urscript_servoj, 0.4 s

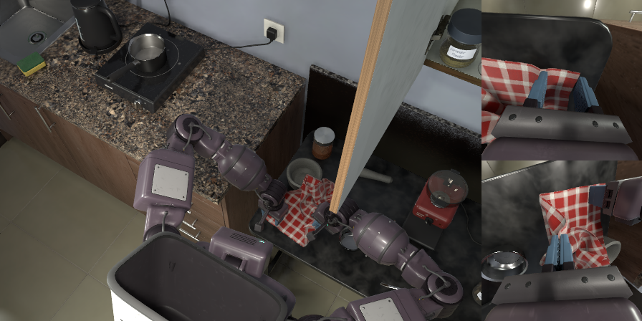R joints 93 62 -69 118 -95 61 -101, 609 -59 854, 0 42 -91, 7 90 42, 2. L joints 114 55 -105 116 -100 61 -101, 586 102 772, 0 0 -100, 15 99 0, 47. Torso joints 116. Camera -91 -282 2383, 43 32 -85, 54 -84 -5
servoj([1.6177, 1.0754, -1.2066, 2.0525, -1.6614, 1.0679, -1.7647]) # right
rq_move(249) # right
servoj([1.9847, 0.9656, -1.8320, 2.0277, -1.7526, 1.0638, -1.7545]) # left
rq_move(128) # left
set_torso([0.116])

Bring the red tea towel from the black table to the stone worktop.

servoj([1.6169, 1.0752, -1.2063, 2.0504, -1.6603, 1.0663, -1.7672]) # right
rq_move(255) # right
servoj([1.9629, 0.9510, -1.8379, 2.0081, -1.7729, 1.0519, -1.7620]) # left
